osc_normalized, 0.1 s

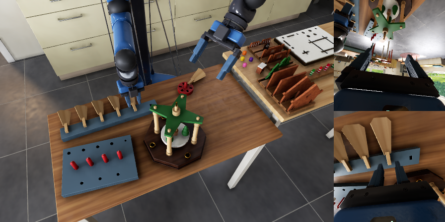R 331 -411 801, -1 0 -100, 44 90 0, 33. L 592 -310 1076, -6 -69 -72, 100 -9 0, 94. Base. Camera 836 -761 1512, -41 45 -79, 75 66 -1

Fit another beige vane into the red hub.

[-0.001, -0.003, -0.057, 0.000, 0.000, 0.000, 0.30, 0.000, 0.000, 0.000, 0.000, 0.000, 0.000, -1.00, 0.000, 0.000, 0.000]
